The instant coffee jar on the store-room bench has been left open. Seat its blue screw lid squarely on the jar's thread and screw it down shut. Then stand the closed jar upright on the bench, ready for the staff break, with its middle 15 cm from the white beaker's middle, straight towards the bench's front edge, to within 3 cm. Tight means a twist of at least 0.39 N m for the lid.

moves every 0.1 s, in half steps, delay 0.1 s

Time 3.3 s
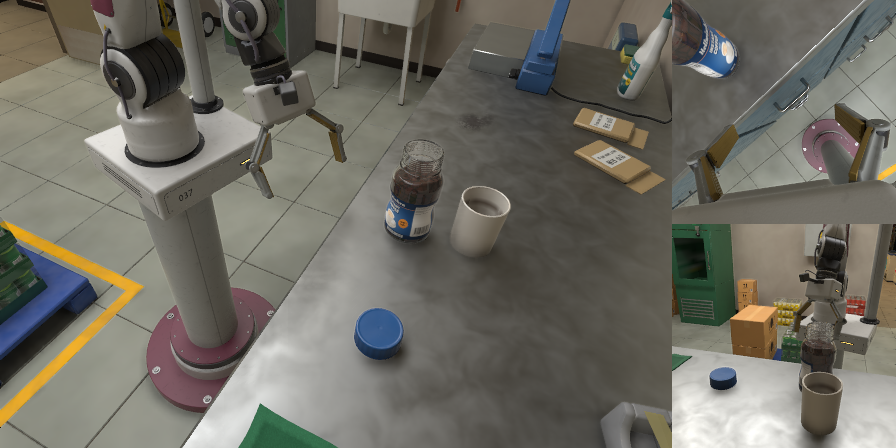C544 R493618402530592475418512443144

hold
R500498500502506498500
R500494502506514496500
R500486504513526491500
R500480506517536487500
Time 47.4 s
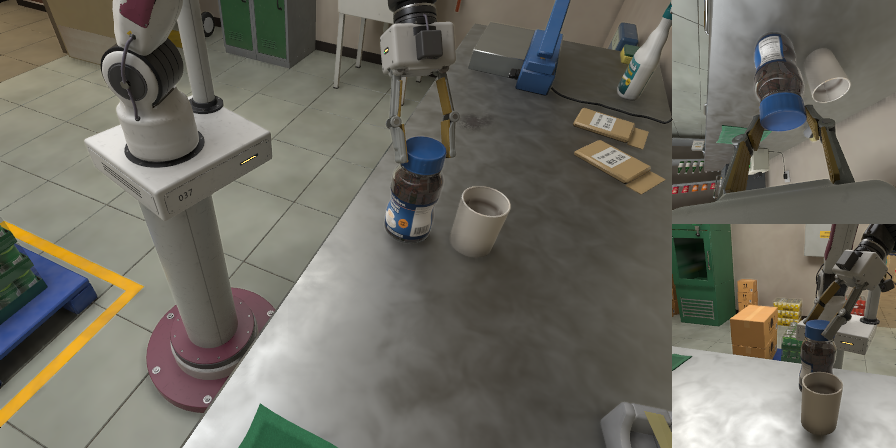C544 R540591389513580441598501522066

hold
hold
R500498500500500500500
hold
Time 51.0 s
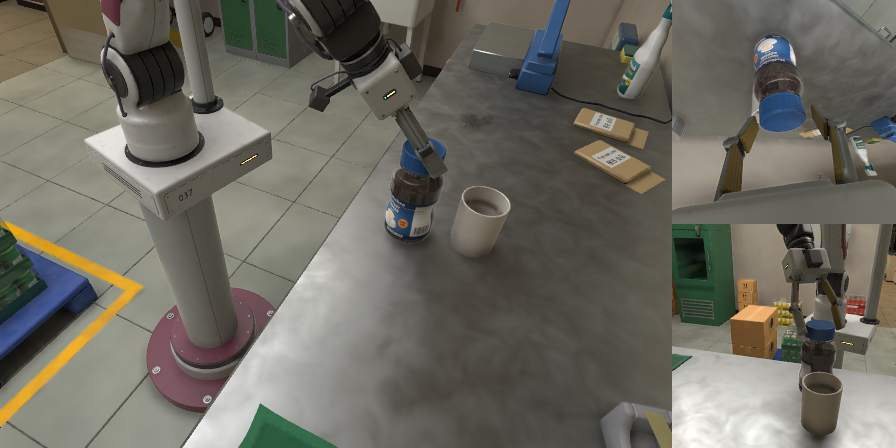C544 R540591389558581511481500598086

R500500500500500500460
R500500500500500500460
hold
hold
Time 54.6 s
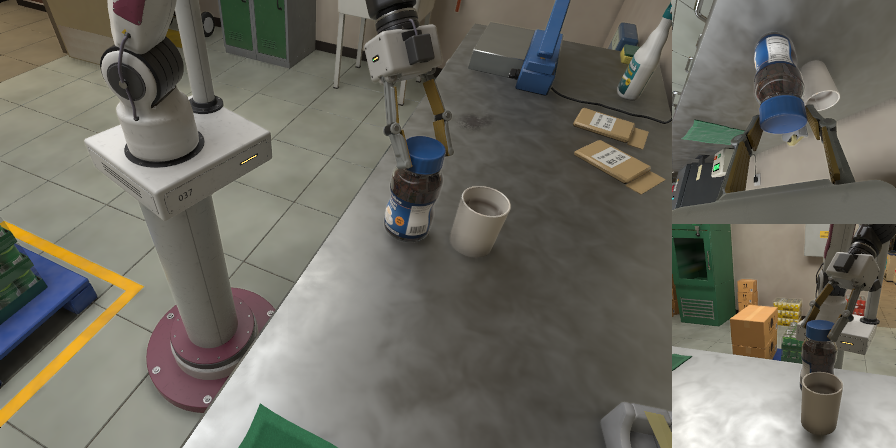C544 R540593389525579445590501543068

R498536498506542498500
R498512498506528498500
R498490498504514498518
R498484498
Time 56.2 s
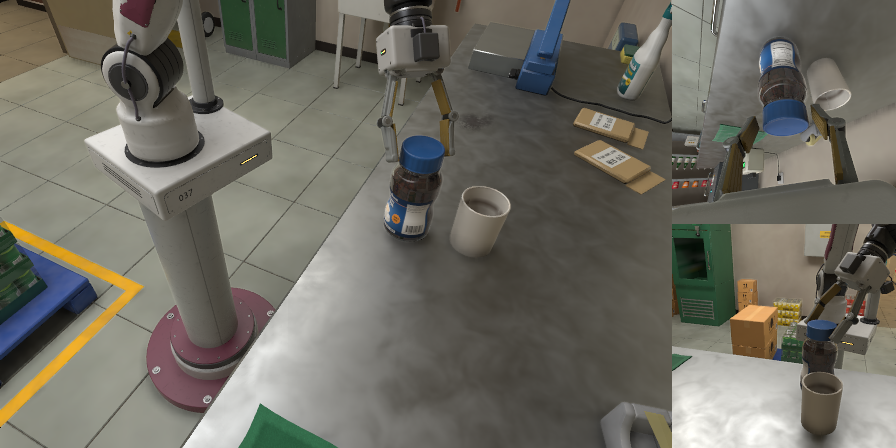C544 R538593392513580441595507532085

R488518531489472517500
hold
hold
hold
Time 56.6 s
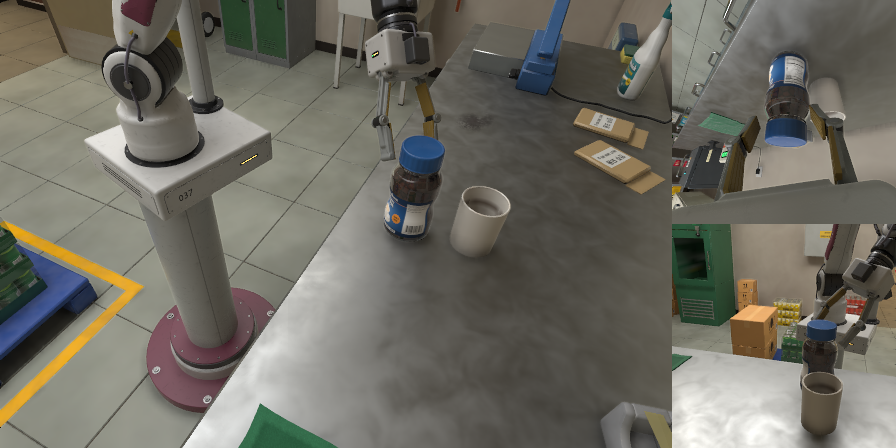C544 R536596397515577438587519545072

hold
R500500500500500500480
hold
hold
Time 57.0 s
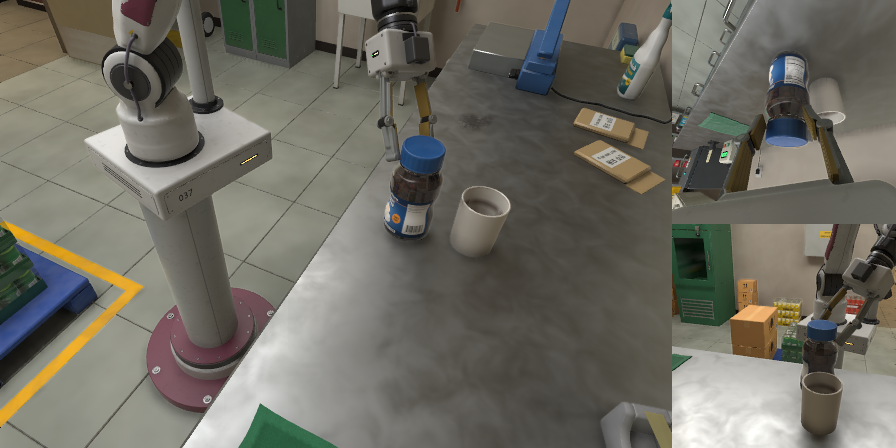C544 R536596397516577439587518545061

hold
R496504498500502502500
hold
hold
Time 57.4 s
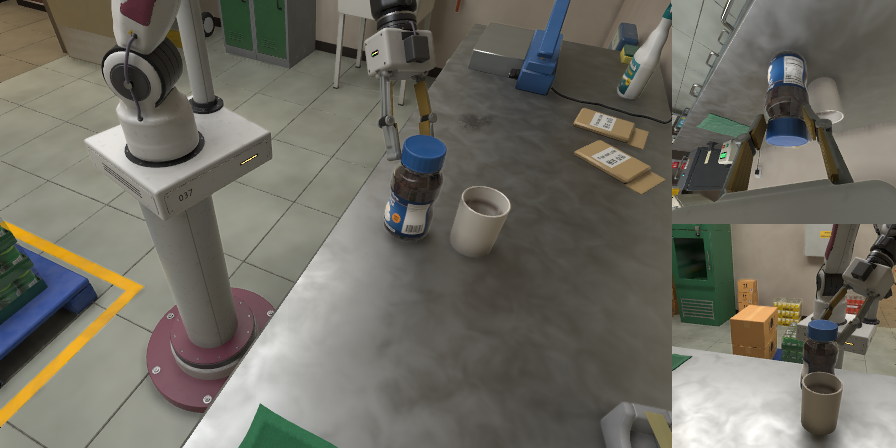C544 R536596397517578439587517546060

hold
R500500500500500500500
hold
hold
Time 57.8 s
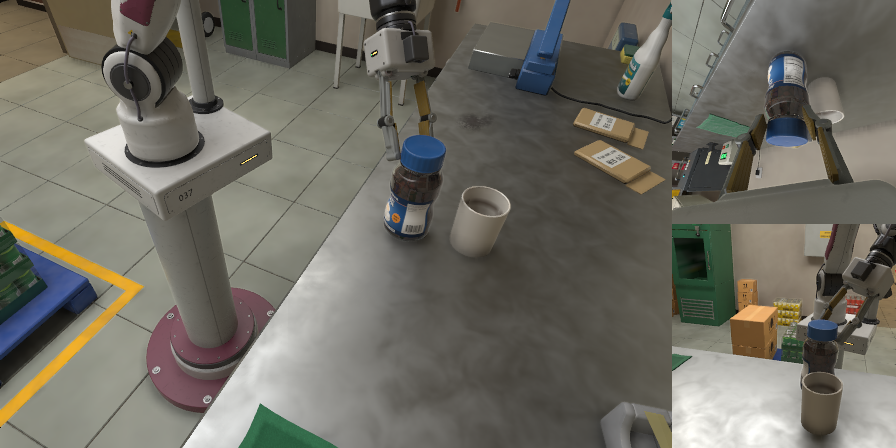C544 R536596397517578439588516545060

hold
R500500500500500500526
hold
hold
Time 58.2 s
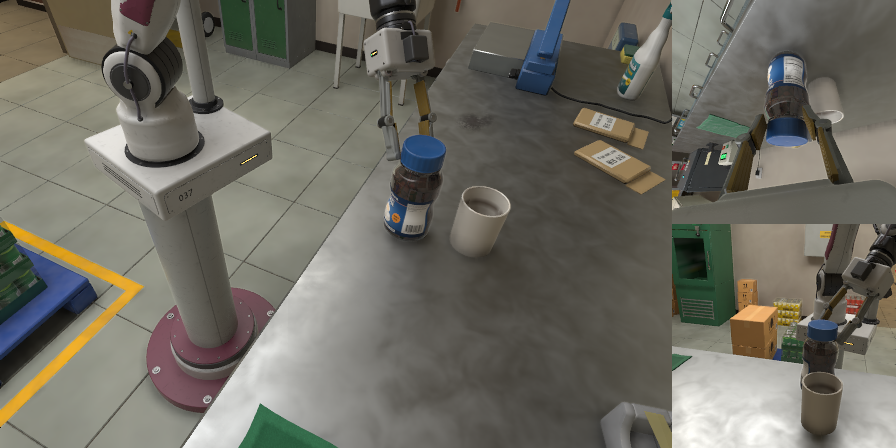C544 R536596397517578440588516545060

hold
R500500498
R505494486502506496500
R510486473509514491500
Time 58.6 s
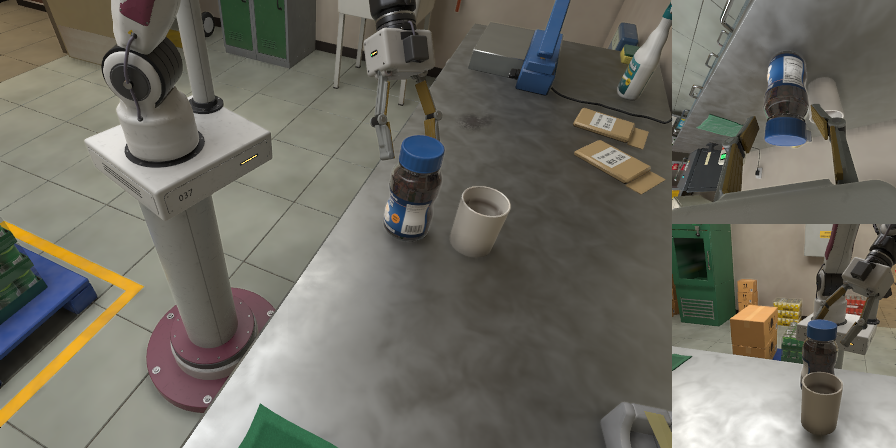C544 R536596397517578440588516545086

R517480461513520483500
R517476461516520479500
R514482471511514483500
R507488485
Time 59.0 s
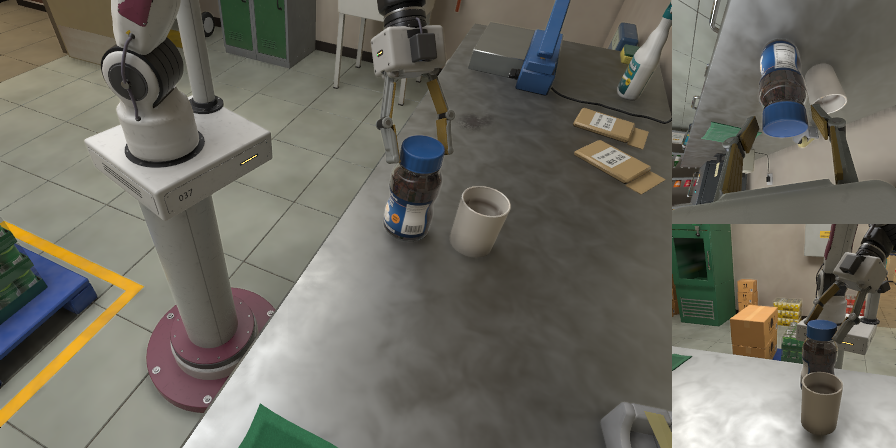C544 R539593392518580443593506537086

hold
R500500500500500500460
R500500500500500500460
R500500500500500500460
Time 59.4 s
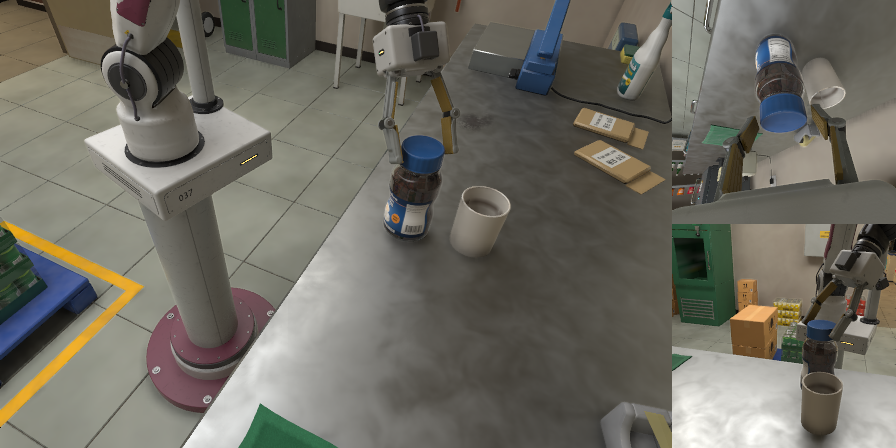C544 R540592390519581445594502535086

R500500500498500500460
hold
hold
R500500498500500500500
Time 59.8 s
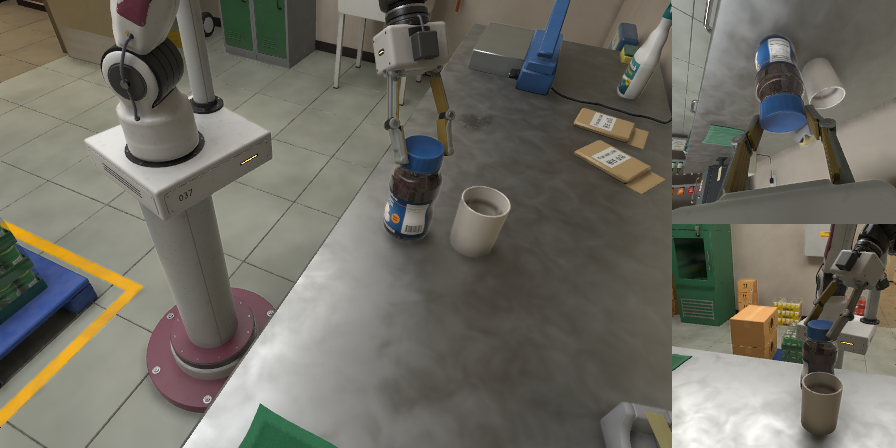C544 R540592390519581444594502535068

R500496500
R500488500
R496478506500498500500
R491466511500494500500
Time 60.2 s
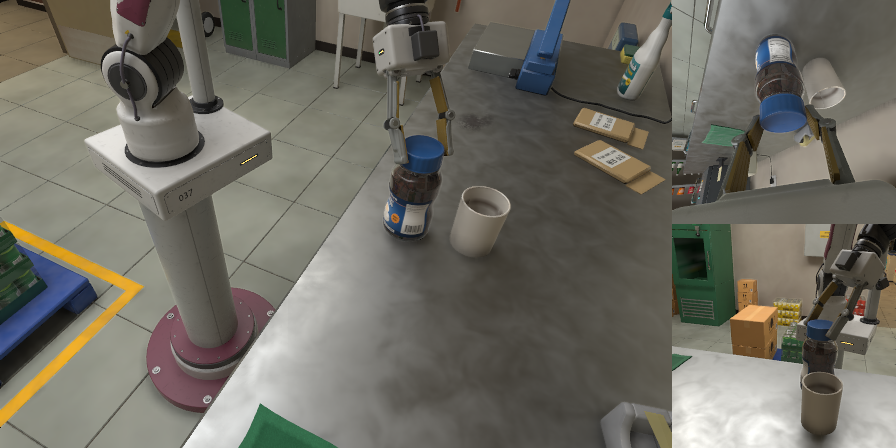C544 R539591390519581445594502535068

R478472526500488500500
R467482540500486500500
R467504540500488500500
R478516528
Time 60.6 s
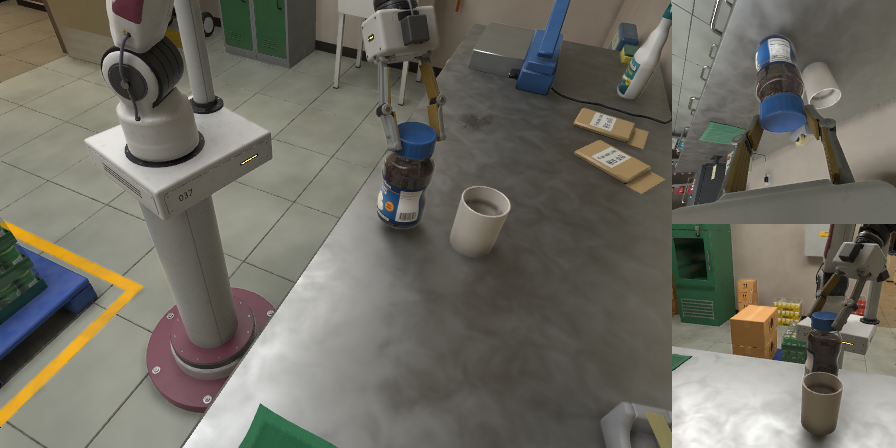C544 R535587394523581446591502541068

R489524513
R496522506
R498512502
hold
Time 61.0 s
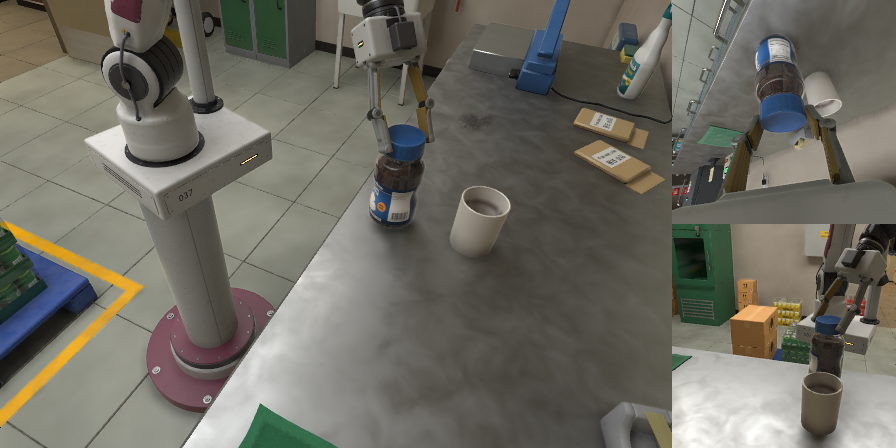C544 R533591397524581447591502542068

hold
R500504500500500500532
hold
hold
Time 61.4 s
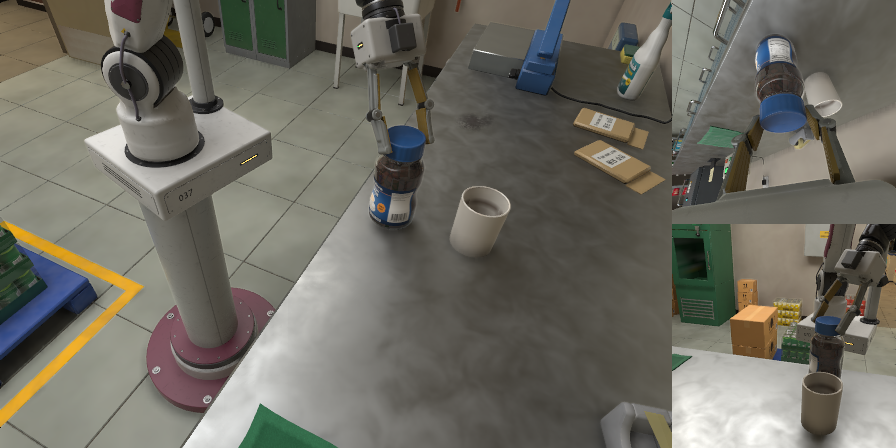C544 R533592397524581446591501542068

hold
hold
hold
R500500500500498500520
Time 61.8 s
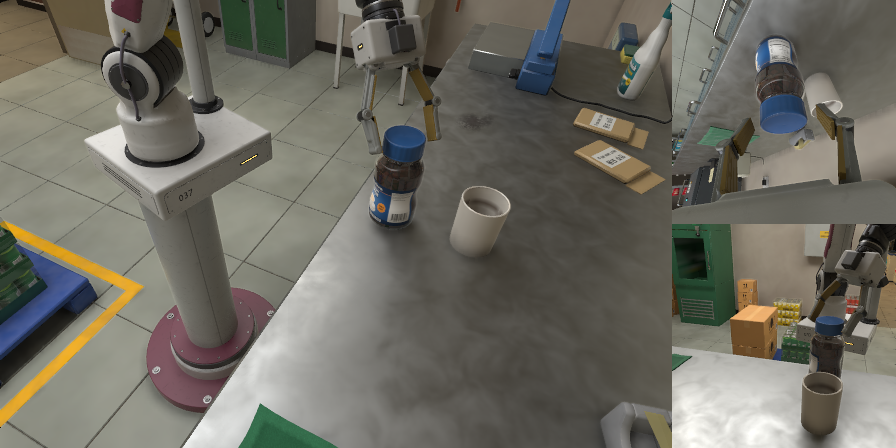C544 R533592397524581446591502542100

R495492508500494500500
R492480519500490500500
R485468537500482500500
R480460551500474500500
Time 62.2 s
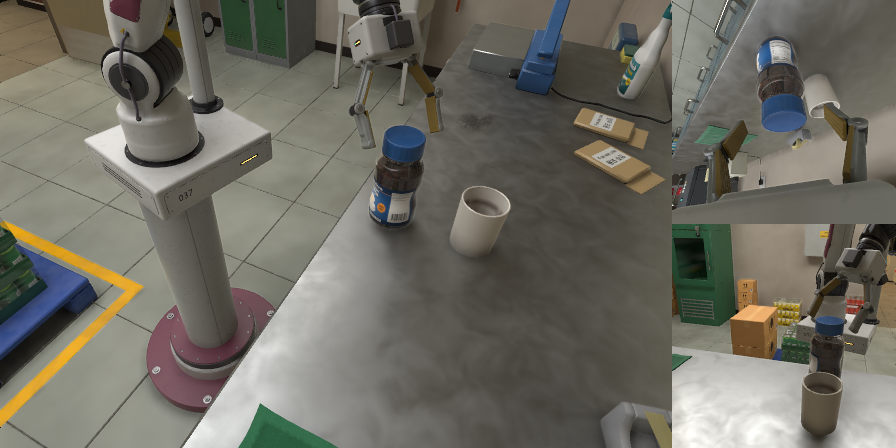C544 R533590399526581447589502546120

R473460562500470500500
R473464566500470500500
R475474560500474500500
R480482547500480500500
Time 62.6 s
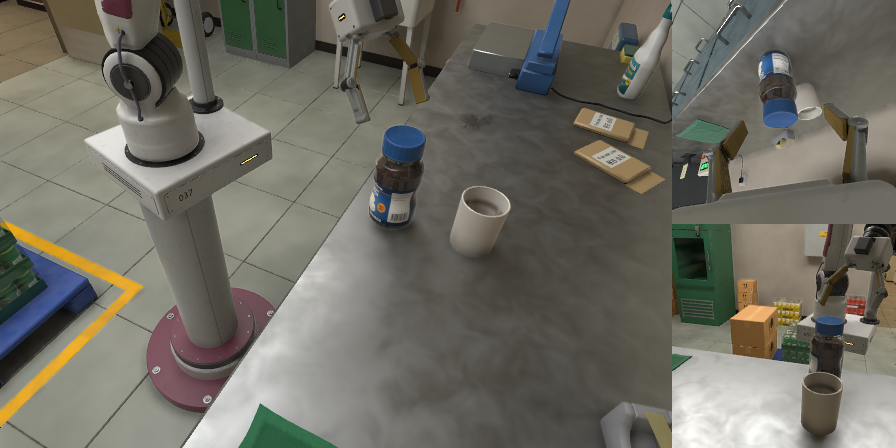C544 R528583409535581452579502561120

R488490527502488500500
R495496514502494502500
hold
hold
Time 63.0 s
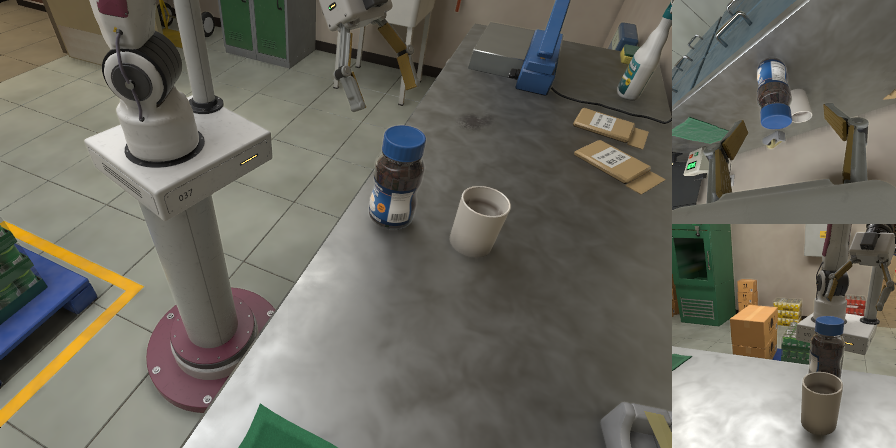C544 R526581414538581455575502567120

hold
hold
hold
hold
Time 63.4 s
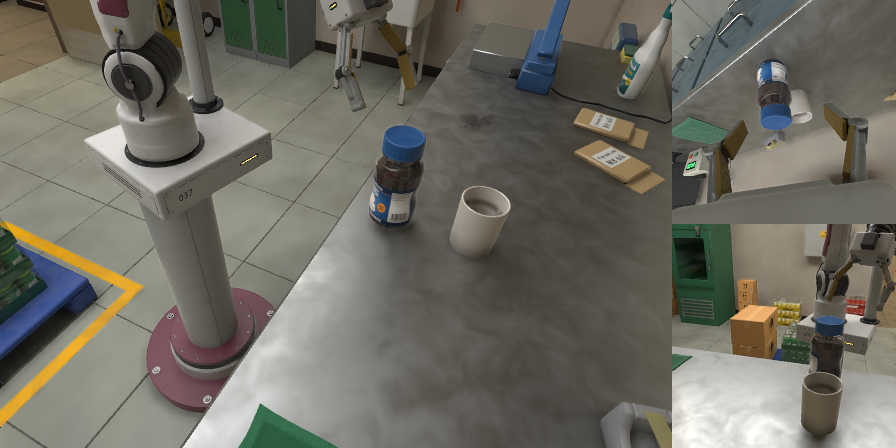C544 R526582414538581455575502567120

hold
hold
hold
hold
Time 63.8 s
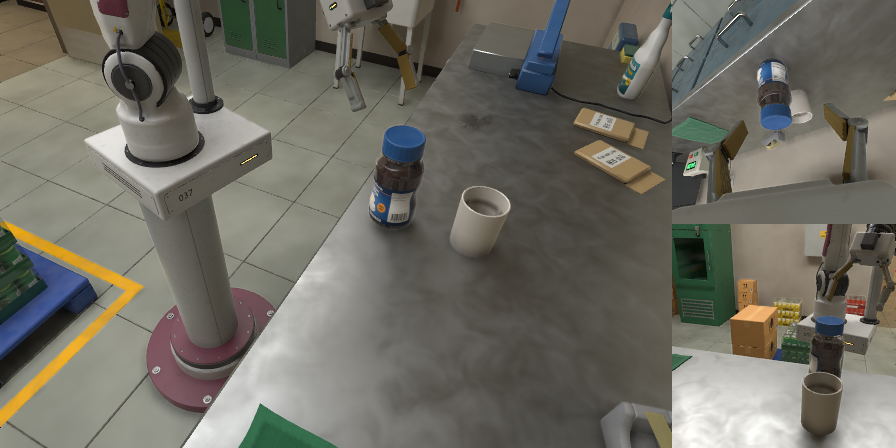C544 R526582414538581456575502567120

hold
hold
hold
hold
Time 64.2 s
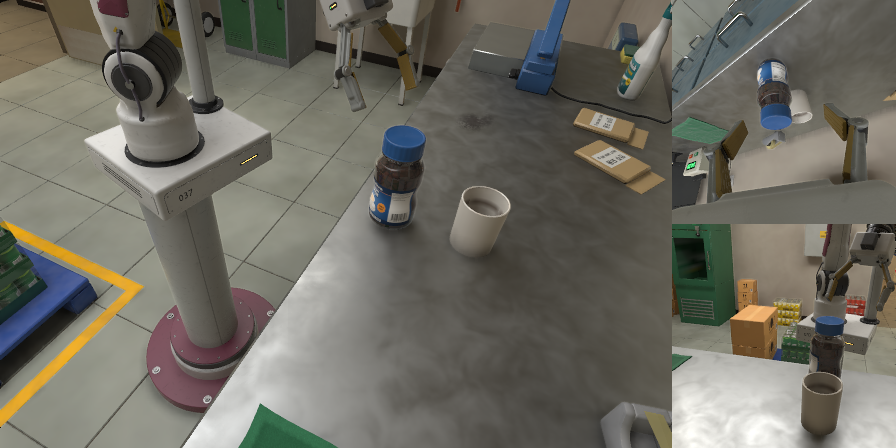C544 R526582414538581456575502567120

hold
hold
hold
hold
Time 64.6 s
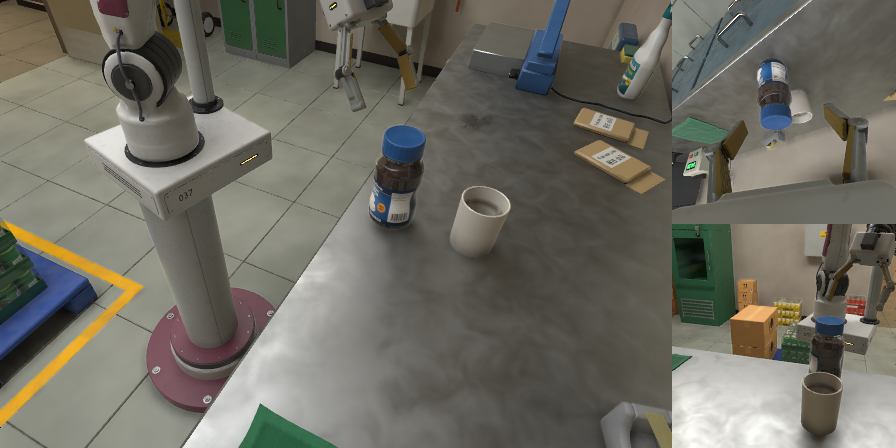C544 R526582414538581456575502567120

done
